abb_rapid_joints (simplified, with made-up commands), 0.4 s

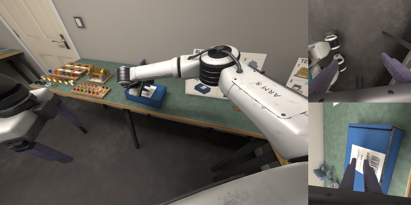R joints 95 5 -110 70 -123 85 18, 658 -115 954, 56 -42 -71, -57 42 -71, 18. L joints 83 55 -66 123 -80 101 -24, 364 196 1019, -1 -12 -99, 100 -5 -1, 112. Torso joints 373. Base. Head -15 45. Camera 148 -21 1344, 68 -18 -71, -26 -97 0
T_ROB_R: MoveAbsJ [95.0,5.4,-109.7,69.9,-122.8,84.6,17.5], v10, fine, tool0;
T_ROB_R: g_MoveTo 18.3;
T_ROB_L: MoveAbsJ [83.2,55.0,-66.0,122.7,-79.8,101.3,-23.9], v10, fine, tool0;
T_ROB_L: g_MoveTo 112.0;
Set_torso [372.7];
Set_base [0.0,0.0,0.0];
Set_head [-15.0,45.1];

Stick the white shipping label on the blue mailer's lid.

T_ROB_R: MoveAbsJ [93.5,5.5,-110.4,66.9,-123.6,82.0,15.9], v50, fine, tool0;
T_ROB_L: MoveAbsJ [83.2,54.9,-66.1,122.5,-79.8,101.3,-23.9], v10, fine, tool0;
